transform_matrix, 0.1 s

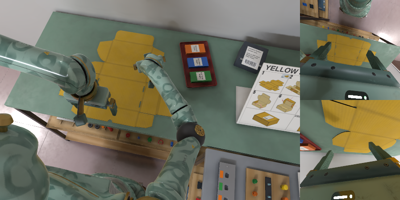R 688 -115 81, 59 19 -79, -43 89 -11, 110. L 348 -16 291, 0 0 -100, 0 100 0, 110. Base. Camera 145 -229 903, 40 8 -92, 20 -98 0
right matrix: -0.681 -0.434 0.590 0.688 -0.407 0.894 0.188 -0.115 -0.609 -0.112 -0.785 0.081; gripper: 0.110
left matrix: -1.000 0.001 -0.003 0.348 0.001 1.000 0.002 -0.016 0.003 0.002 -1.000 0.291; gripper: 0.110
base: 0.000 0.000 0.000

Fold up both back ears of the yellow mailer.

right matrix: -0.815 -0.340 0.470 0.677 -0.339 0.936 0.090 -0.150 -0.471 -0.086 -0.878 0.072
